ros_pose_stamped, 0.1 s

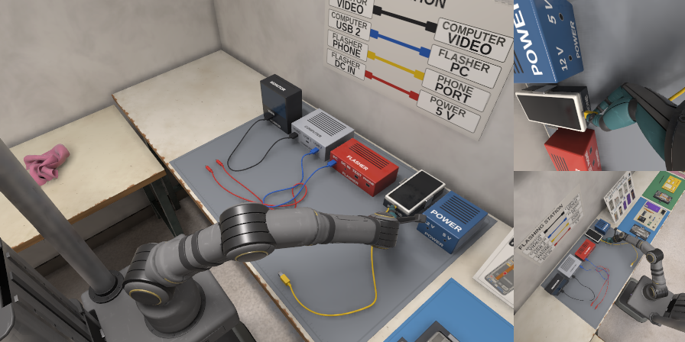R 643 -146 36, 81 56 -15, -7 -17 -98, 0, tips 19 32 104, 14 46 105, 5 38 53. Base. Camera 82 -457 796, 35 62 -70, 81 -58 -11
pose: {position: {x: 0.6433, y: -0.1463, z: 0.0363}, orientation: {x: -0.689, y: 0.318, z: -0.329, w: 0.562}}
gripper: {position: 0.0000}
thumb: {thumb_x: 0.0186, thumb_y: 0.0321, thumb_z: 0.1041}
index: {index_x: 0.0137, index_y: 0.0457, index_z: 0.1049}
middle: {middle_x: 0.0054, middle_y: 0.0378, middle_z: 0.0528}
base: {forward: 0.0000, left: 0.0000, turn_left: 0.000}

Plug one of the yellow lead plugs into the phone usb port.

pose: {position: {x: 0.6454, y: -0.1479, z: 0.0353}, orientation: {x: -0.689, y: 0.319, z: -0.329, w: 0.562}}
gripper: {position: 0.0002}
thumb: {thumb_x: 0.0193, thumb_y: 0.0554, thumb_z: 0.0930}
index: {index_x: 0.0188, index_y: 0.0229, index_z: 0.0927}
